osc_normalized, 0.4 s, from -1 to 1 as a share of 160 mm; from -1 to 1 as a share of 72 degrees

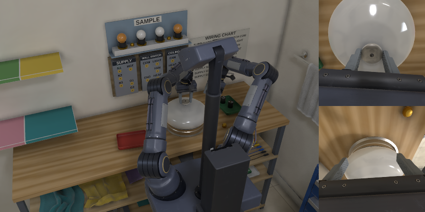R 516 -301 1014, 0 35 -94, -100 0 0, 110. L 516 -144 1026, 0 0 -100, 17 98 0, 47. Base. Camera -819 460 2042, 77 -26 -58, -34 -94 -3

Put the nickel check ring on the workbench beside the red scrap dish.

[-0.002, 0.003, 0.002, 0.000, 0.000, 0.000, -1.00, -0.226, 0.398, 0.029, 0.000, 0.000, 0.000, 0.26, 0.000, 0.000, 0.000]
